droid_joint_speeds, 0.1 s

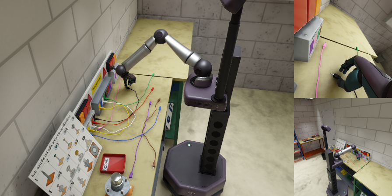R joints 24 70 44 78 100 -84 -26, 598 -95 896, 10 -4 -99, -33 -94 0, 22, tips 15 28 125, 23 65 126, 6 66 125, -10 40 66, -21 39 59. Torso joints 768. Base. Camera 63 1468 2070, 19 -76 -62, -97 -24 0

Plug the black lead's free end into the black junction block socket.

[-0.03, 0.06, -0.03, -0.05, -0.02, 0.03, 0.01, 0.76, 0.000, 0.000, 0.000, 0.000, 0.000, 0.000, 0.000, 0.000, 0.000, 0.000, 0.000, 0.000, 0.000, 0.000, 0.000, 0.000, 0.000, 0.000, 0.00]
